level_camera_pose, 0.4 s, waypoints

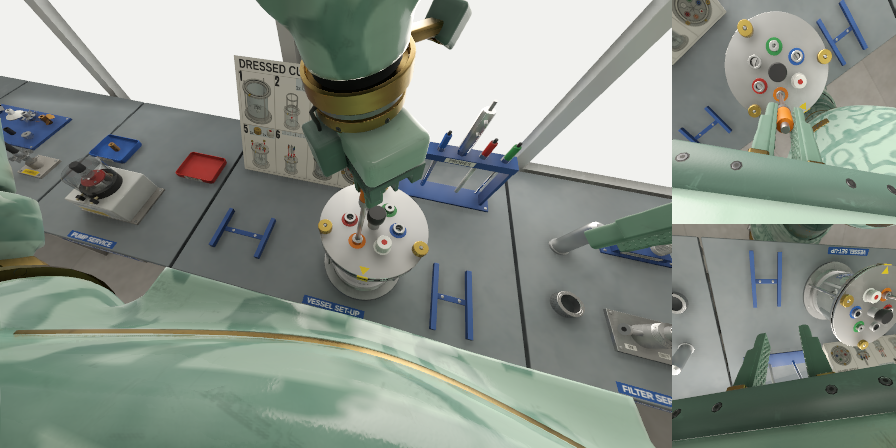R 306 221 102, -23 97 7, -97 -23 -1, 34. L 39 218 165, 18 98 8, 42 0 -91, 16. Base. Head 15 62. Camera 1384, 0 88 48, 100 0 0
R577555275477597507403477499034 L510554291518598508542500409016 B500500500 E500500

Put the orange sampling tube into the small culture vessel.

L509568291518598508542500409000
